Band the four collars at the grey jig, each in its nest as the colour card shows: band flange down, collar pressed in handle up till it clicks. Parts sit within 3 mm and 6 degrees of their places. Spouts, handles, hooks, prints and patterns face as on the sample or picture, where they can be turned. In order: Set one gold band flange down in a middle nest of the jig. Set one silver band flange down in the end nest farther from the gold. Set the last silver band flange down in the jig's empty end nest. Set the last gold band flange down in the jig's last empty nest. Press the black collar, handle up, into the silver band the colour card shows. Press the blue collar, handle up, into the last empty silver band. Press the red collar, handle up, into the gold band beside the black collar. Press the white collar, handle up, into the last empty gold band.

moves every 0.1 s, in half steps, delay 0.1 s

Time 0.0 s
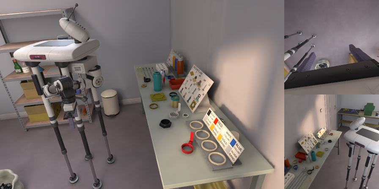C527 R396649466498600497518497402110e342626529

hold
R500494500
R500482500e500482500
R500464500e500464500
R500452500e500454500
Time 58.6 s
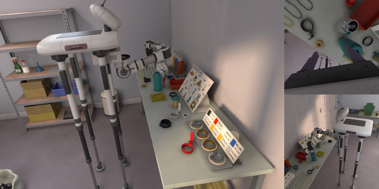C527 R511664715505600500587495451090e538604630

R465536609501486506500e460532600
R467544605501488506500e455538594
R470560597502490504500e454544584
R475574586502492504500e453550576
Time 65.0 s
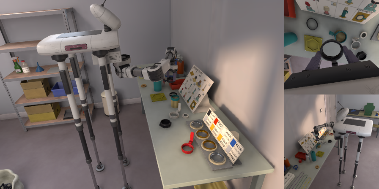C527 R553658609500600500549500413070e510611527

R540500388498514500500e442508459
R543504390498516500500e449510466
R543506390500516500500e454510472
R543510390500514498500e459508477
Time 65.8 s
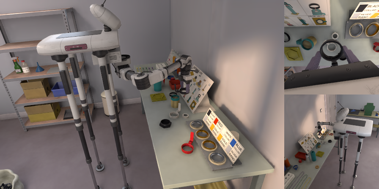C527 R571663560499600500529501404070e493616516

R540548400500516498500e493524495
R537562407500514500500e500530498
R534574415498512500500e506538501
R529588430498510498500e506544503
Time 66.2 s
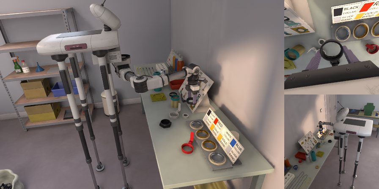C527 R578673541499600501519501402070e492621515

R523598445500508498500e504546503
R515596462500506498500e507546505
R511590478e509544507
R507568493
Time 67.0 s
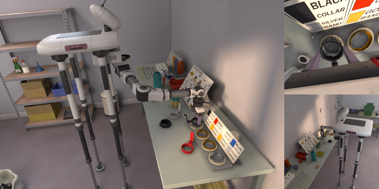C527 R584704526500600500513500401070e494636517

hold
hold
R500502500
R498504500
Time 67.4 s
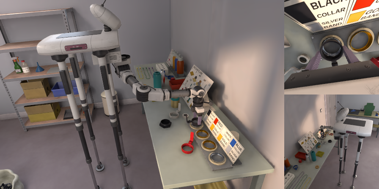C527 R584704527500600500513500401070e494636517

R498508500
R500510500
R502512500
R500512500
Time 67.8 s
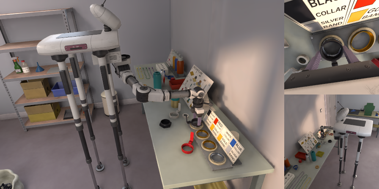C527 R584706527500600500513500401070e494637517

R500512500
R500510500
R500510500
R500512500
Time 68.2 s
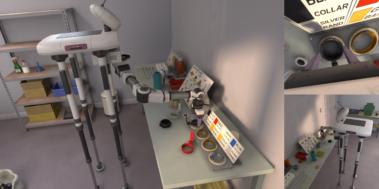C527 R584708527500600500513500401070e494639518

R500512500
R500512500
R500516500
R500522500
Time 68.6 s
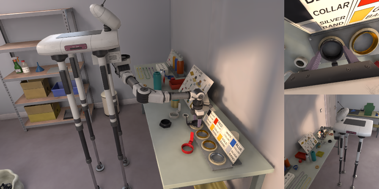C527 R584709527501600500513500401070e494639518

R500526500
R500530500
R500534500
R498536500
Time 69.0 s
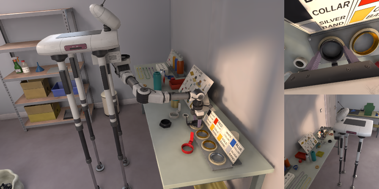C527 R584710527501600500513500401071e495640518

R498540500e502508502
R498546500e504514503
R500550500e499520504
R502506500e502498500
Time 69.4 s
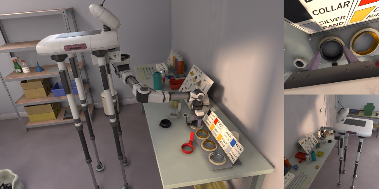C527 R584710527501600500513500401071e495639518

hold
hold
hold
hold
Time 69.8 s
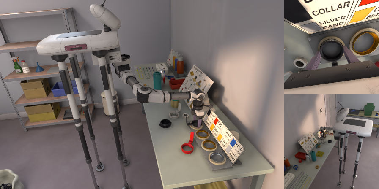C527 R584710526500600500513500401070e495639518

hold
R502502500500500500500
hold
hold
hold
R500500500
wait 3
R500500500500500500512
hold
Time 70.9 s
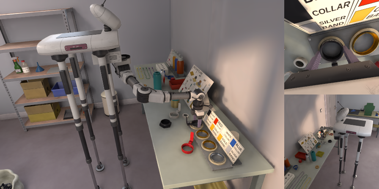C527 R584710527500600500513500401071e495639518

hold
hold
hold
R500492500
R499480504500502500507
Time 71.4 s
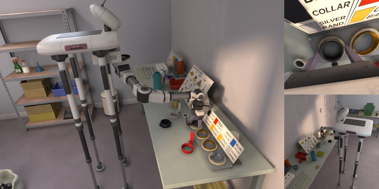C527 R584710527500600500513500401082e495638518

R494466519499504496500
R489458538499508490500
R486456562496516480500
R482458581492524471500e453488480
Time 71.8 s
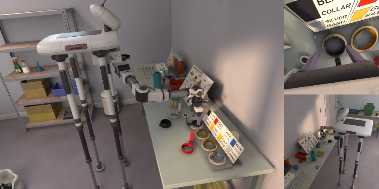C527 R582702532505600499508498400089e489636515

R479460591494528467500
R480464593497528464500
R483470587500524468500
R483474577501518476500
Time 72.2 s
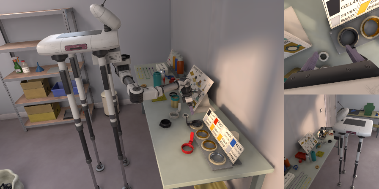C527 R578693552530595491487495401089e482637513

R487482556500510486500e504500501
R489488540
R493494521
hold
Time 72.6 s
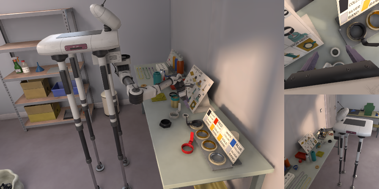C527 R575689563538592489480496402089e483637513

hold
hold
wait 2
R502502500
hold
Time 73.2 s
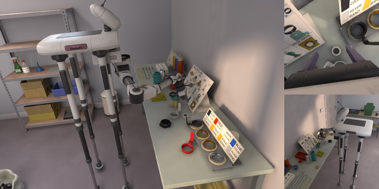C527 R575689564537592489480497402089e483637513

hold
hold
B500501502
B501504512
B501508528
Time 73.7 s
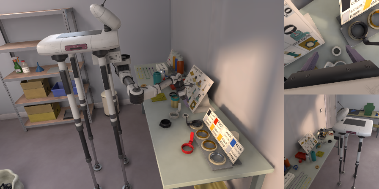C527 R576690565537592490481497402089e483637513

B502513543
B503517555
B503519562
B502520566
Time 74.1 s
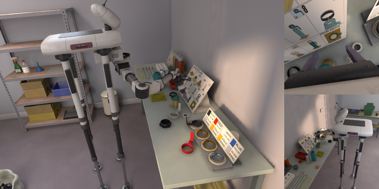C527 R578690602539592496497497400089e495637536

B502520566
B502518561
B502515551
R500500498 B502511538
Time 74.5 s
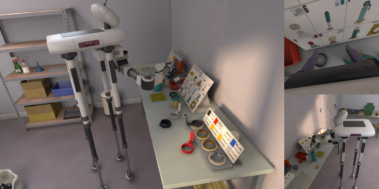C527 R572690643539592503516496401089e503637563

B502507523
hold
hold
hold
